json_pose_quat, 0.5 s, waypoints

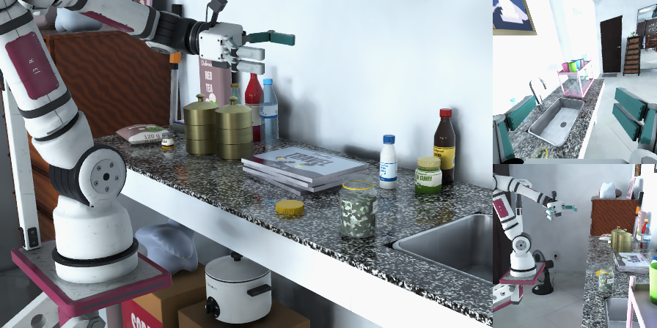R 584 -235 410, 46 -88 -14, -88 -43 -20, 120. Camera -159 -1174 517, 56 79 -26, 81 -58 -4
{"arm": {"position": [0.584, -0.235, 0.410], "rotation": [0.283, 0.602, -0.455, 0.593], "gripper": 0.120}}

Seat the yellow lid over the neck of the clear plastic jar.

{"arm": {"position": [0.633, -0.181, 0.340], "rotation": [0.149, 0.647, -0.620, 0.418]}}
